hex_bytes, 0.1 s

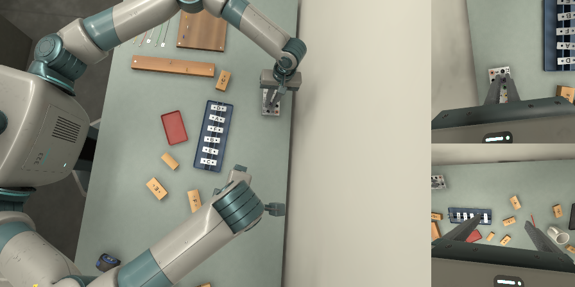R 43 695 -36, 0 100 0, -29 0 -96, 128. L 221 922 306, -2 97 -26, -100 0 8, 15. Base. Camera 1779, 1 99 16, 100 -1 0

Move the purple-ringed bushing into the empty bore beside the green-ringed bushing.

8008008008008008000007FB805815800800800EDF800800800
